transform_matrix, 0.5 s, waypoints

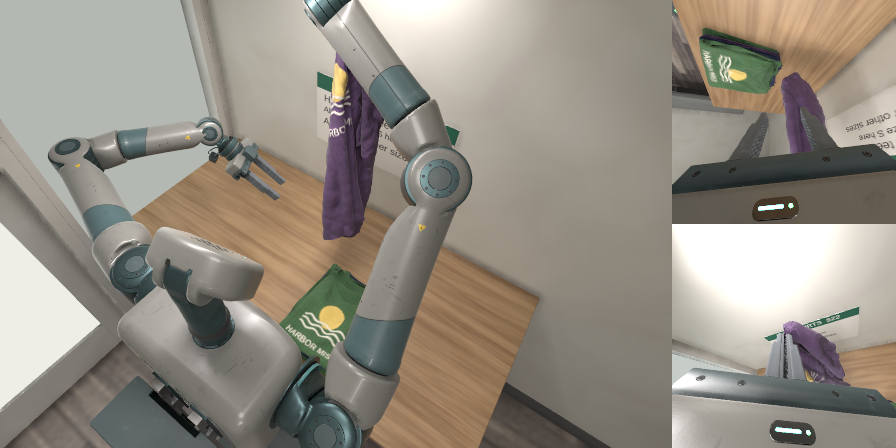R 701 159 901, 79 27 -55, -12 -82 -56, 3. L 552 309 429, 27 -65 -71, 90 44 -6, 60. Base. Camera -66 -299 1319, 53 33 -78, 57 -82 4
right matrix: 0.602 -0.117 0.790 0.701 -0.510 -0.818 0.267 0.159 0.615 -0.563 -0.552 0.901; gripper: 0.003
left matrix: -0.349 0.896 0.275 0.552 0.616 0.441 -0.653 0.309 -0.706 -0.059 -0.706 0.429; gripper: 0.060
base: 0.000 0.000 0.000

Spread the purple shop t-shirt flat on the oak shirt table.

right matrix: 0.601 -0.116 0.791 0.702 -0.510 -0.818 0.267 0.155 0.616 -0.564 -0.550 0.901; gripper: 0.000
left matrix: -0.348 0.896 0.275 0.553 0.618 0.440 -0.652 0.305 -0.705 -0.057 -0.707 0.429
base: -0.023 0.034 0.000
